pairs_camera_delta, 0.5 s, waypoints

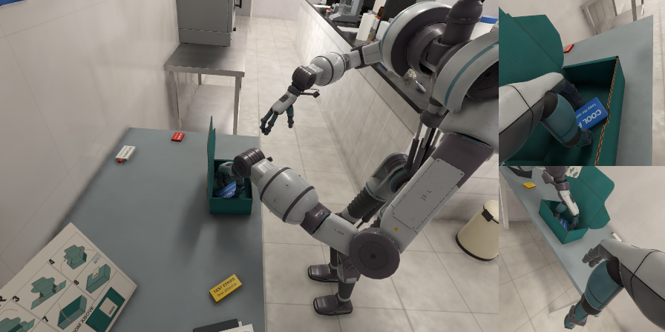R 138 -181 1276, -7 77 63, -87 26 -42, 119, tips 22 -13 152, 30 129 154, 6 130 155. L -78 92 1104, -8 77 63, 67 51 -54, 55, tips 21 -18 153, 29 -94 155, 6 -92 154. Base. Camera 1575, 8 -77 -63

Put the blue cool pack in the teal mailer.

R: position x=+0 y=+0 z=+0 thumb thumb_x=+0 thumb_y=+0 thumb_z=+1 index index_x=+0 index_y=+0 index_z=+0 middle middle_x=+0 middle_y=+0 middle_z=+0 | L: position x=+0 y=+0 z=+0 grip=+21 thumb thumb_x=+0 thumb_y=+8 thumb_z=+0 index index_x=+0 index_y=-14 index_z=+0 middle middle_x=+0 middle_y=-12 middle_z=+0 | base forward=+0 left=+0 turn_left=+0.0
